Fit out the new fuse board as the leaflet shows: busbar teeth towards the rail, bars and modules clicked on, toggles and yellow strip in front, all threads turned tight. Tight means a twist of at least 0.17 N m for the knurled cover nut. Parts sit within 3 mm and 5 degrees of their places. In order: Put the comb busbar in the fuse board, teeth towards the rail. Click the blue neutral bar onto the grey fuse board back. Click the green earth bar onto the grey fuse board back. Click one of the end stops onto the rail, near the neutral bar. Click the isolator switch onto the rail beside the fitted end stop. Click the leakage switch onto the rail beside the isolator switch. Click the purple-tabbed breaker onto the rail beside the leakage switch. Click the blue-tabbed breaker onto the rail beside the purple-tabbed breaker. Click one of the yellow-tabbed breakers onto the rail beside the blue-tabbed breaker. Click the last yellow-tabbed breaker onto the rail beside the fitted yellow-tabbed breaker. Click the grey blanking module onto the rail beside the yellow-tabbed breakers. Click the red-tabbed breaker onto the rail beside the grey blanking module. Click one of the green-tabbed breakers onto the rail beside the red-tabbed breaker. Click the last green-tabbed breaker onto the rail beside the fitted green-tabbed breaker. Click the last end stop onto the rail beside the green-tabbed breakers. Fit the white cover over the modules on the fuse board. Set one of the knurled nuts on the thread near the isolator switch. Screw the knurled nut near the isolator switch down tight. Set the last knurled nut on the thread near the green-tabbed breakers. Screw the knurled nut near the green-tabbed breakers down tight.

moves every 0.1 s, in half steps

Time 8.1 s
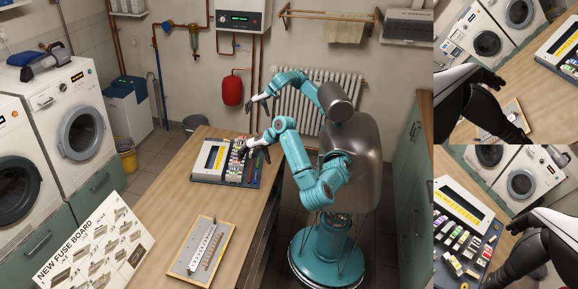C536 R553722632500600500404500528096t515488623i521606624m504606625e616697683 L538709514500600500596500472096t515512623i521394624m504394625e587702452

hold
R500496500 L500496500
R502486500e494502497 L502486500e492496503
R502472498e492498495 L504472498e489488505
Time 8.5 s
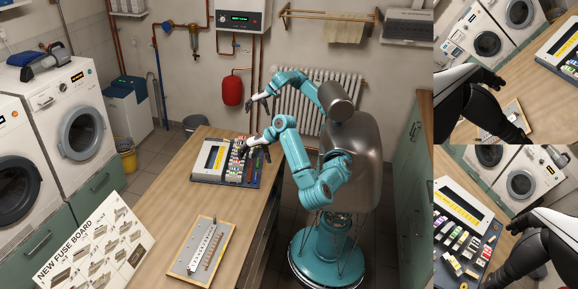C536 R553720632500600500404500528096t515488623i521606624m504606625e616697683 L539707514500600500596500472096t515512623i521394624m504394625e586702452

R502460498e495488491 L504462498e491478505
R502452500e495480489 L502452498500500502500e491470509
R502450500e497476490 L500450500e491466509
R500454500500500502500e499472490 L500454500e495464508
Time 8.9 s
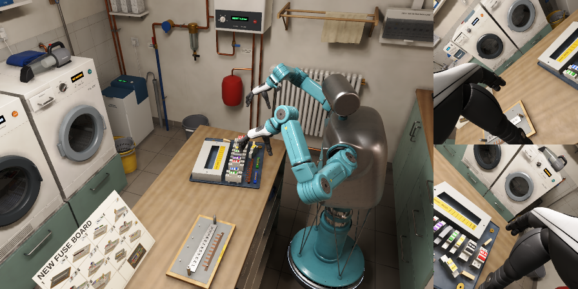C536 R554710632500600500404500528096t515488623i521606624m504606625e615693681 L539697514499600500596501472096t515512623i521394624m504394625e584696454

R500454500e501468490 L500454500e497462508
R500460500e501470490 L500458500e497464506
R500462500e501470492 L500460502e500464504
R500456500e501466490 L500458500e499462506
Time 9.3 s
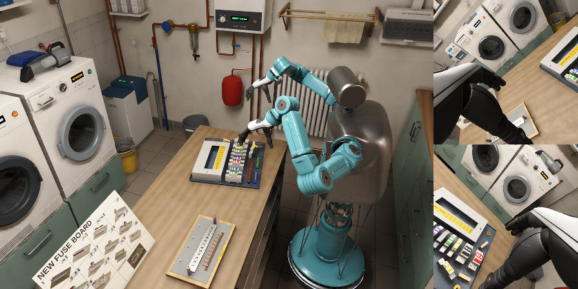C536 R554700632499600500404499528096t515488623i521606624m504606625e615687679 L539687514499600500596501472096t515512623i521394624m504394625e584688455

R500458500e501466490 L500458500e499464506
R498464500e501472492 L498464500e499466506
R498468500e501472492 L498468500e500470504
R500462500e501470492 L500462500e497468506
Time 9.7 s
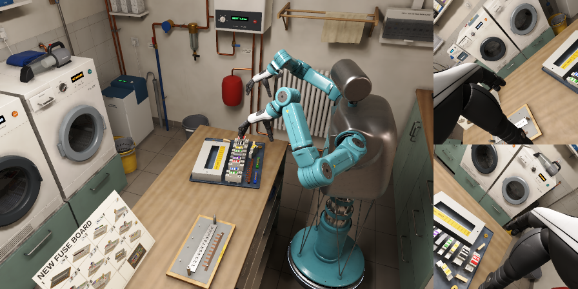C536 R553692632499600500404499528096t515488623i521606624m504606625e616680677 L539679514499600500596501472096t515512623i521394624m504394625e583680456

R500458500e501468490 L500458500e497464508
R500462500e499470490 L498460502e497466508
R498468500e499476492 L498468500e497472506
R498466502e497476490 L498466500e495472508
